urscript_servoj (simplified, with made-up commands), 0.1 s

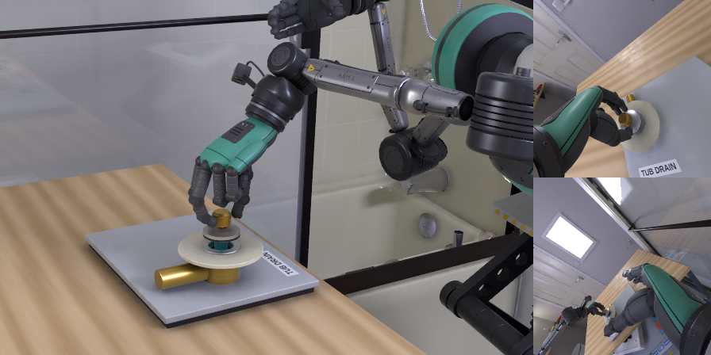R joints 14 33 71 137 -84 93 -101, 344 -364 326, 50 86 -13, 85 -51 -11, 96, tips 15 -12 123, 21 106 124, 4 106 125, -13 107 122, -28 104 102. L joints 113 14 -96 84 64 -85 87, 607 -19 118, 0 0 -100, -96 -27 0, 32, tips 15 -23 125, 23 -69 125, 6 -70 125, -10 -40 66, -21 -39 59. Torso joints 176. Camera 967 1064 588, -34 -87 -34, -94 35 4
right: servoj([0.2483, 0.5704, 1.2448, 2.3951, -1.4639, 1.6266, -1.7692])
right: rq_move(0)
right: set_thumb([0.015, -0.012, 0.123])
right: set_index([0.021, 0.106, 0.124])
right: set_middle([0.004, 0.106, 0.125])
right: set_ring([-0.013, 0.107, 0.122])
right: set_little([-0.028, 0.104, 0.102])
left: servoj([1.9758, 0.2427, -1.6747, 1.4584, 1.1153, -1.4846, 1.5195])
left: rq_move(171)
left: set_thumb([0.015, -0.023, 0.125])
left: set_index([0.023, -0.069, 0.125])
left: set_middle([0.006, -0.070, 0.125])
left: set_ring([-0.010, -0.040, 0.066])
left: set_little([-0.021, -0.039, 0.059])
set_torso([0.176])

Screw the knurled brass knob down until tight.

left: servoj([1.9754, 0.2363, -1.6723, 1.4610, 1.1152, -1.4858, 1.5198])
left: rq_move(193)
left: set_thumb([0.015, -0.027, 0.124])
left: set_index([0.023, -0.067, 0.125])
left: set_middle([0.006, -0.068, 0.125])
left: set_ring([-0.010, -0.040, 0.065])
left: set_little([-0.021, -0.039, 0.058])
